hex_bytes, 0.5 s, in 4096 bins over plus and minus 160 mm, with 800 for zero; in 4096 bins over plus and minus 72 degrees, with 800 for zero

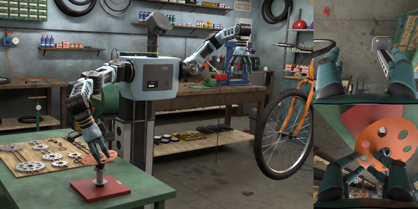R -184 440 1327, 41 90 12, -19 -4 98, 31, tips 19 -23 131, 19 24 132, -19 11 128, -19 -11 128. L 454 151 1979, 0 100 0, -82 0 -57, 112, tips 19 66 131, 19 -66 131, -19 -66 131, -19 66 131. Base. Camera 595, 1 17 98, 100 -4 0

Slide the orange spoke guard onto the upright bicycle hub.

7DB80482F82686B803DC48008008008008008008008008008008008008008008008008008000008008008008008008008008008008008008007FF8017FF
